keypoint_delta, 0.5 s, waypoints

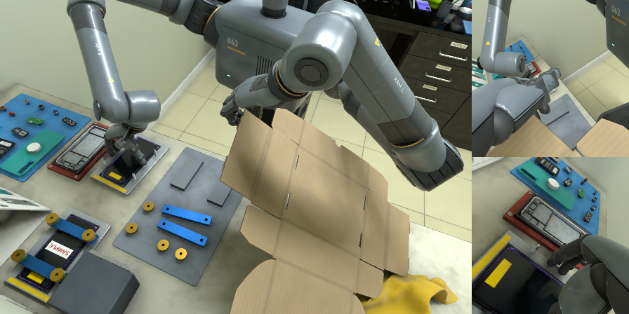R -271 661 538, 10 99 -5, -89 11 45, 88, tips 16 -6 123, 28 99 125, 6 100 125, -13 40 66. L 76 400 429, 22 97 13, 87 -14 -47, 0, tips 67 -95 79, 27 -81 105, 6 -85 111, -16 -79 106. Camera 1516, 4 77 64, 100 -5 0

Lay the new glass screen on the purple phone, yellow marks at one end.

R517492491483512511474490516t500500500i500500500m500500500r500500499 L500500500t499500500i500500500m500500500r500501499
